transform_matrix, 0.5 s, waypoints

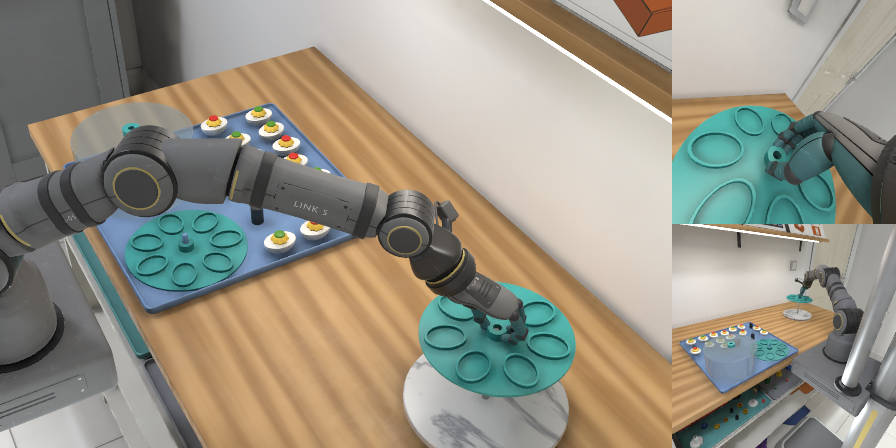R 615 -367 157, 26 12 -96, 49 -87 2, 18, tips 13 23 104, 20 53 105, 6 53 105. Base. Camera 30 -991 1021, 37 67 -64, 88 -48 0
matrix: 0.835 0.487 0.255 0.615 0.472 -0.873 0.122 -0.367 0.282 0.019 -0.959 0.157; gripper: 0.018; thumb: 0.013 0.023 0.104; index: 0.020 0.053 0.105; middle: 0.006 0.053 0.105
base: 0.000 0.000 0.000

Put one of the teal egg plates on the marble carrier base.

matrix: 0.835 0.487 0.256 0.615 0.472 -0.873 0.121 -0.367 0.283 0.020 -0.959 0.087; gripper: 0.003; thumb: 0.015 0.042 0.098; index: 0.019 0.043 0.102; middle: 0.005 0.046 0.102
